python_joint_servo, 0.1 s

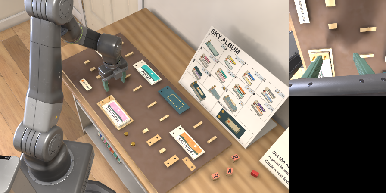R joints 13 38 103 0 39 122, 448 -156 91, 0 0 -100, 71 -71 0, 73. Torso joints 473. Base. Camera -429 -420 1208, 59 9 -80, 15 -99 0
arm.servo_j([0.225, 0.656, 1.797, 0.002, 0.689, 2.131])
arm.gripper.move(0.073)
torso.move(0.473)
base.move(0.000, 0.000, 0.000)

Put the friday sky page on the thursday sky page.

arm.servo_j([0.255, 0.725, 1.641, 0.000, 0.775, 2.102])
